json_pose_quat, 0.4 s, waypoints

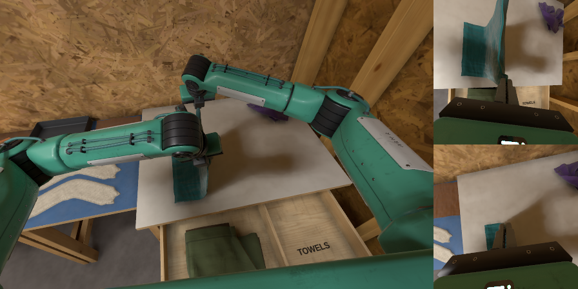R 732 4 409, 47 4 -88, 11 -99 1, 4. L 485 -19 412, 41 -25 -88, -3 -96 26, 3. Base. Head -6 49. Camera 134 -7 866, 65 -7 -76, -10 -99 0
{"right": {"position": [0.732, 0.004, 0.409], "rotation": [0.009, -0.969, -0.053, -0.242], "gripper": 0.004}, "left": {"position": [0.485, -0.019, 0.412], "rotation": [0.132, 0.969, 0.014, 0.209], "gripper": 0.003}, "base": [0.000, 0.000, 0.000], "head": [-0.101, 0.852]}

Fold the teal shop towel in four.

{"right": {"position": [0.735, -0.029, 0.380], "rotation": [0.009, -0.969, -0.054, -0.242], "gripper": 0.000}, "left": {"position": [0.489, -0.052, 0.383], "gripper": 0.000}}
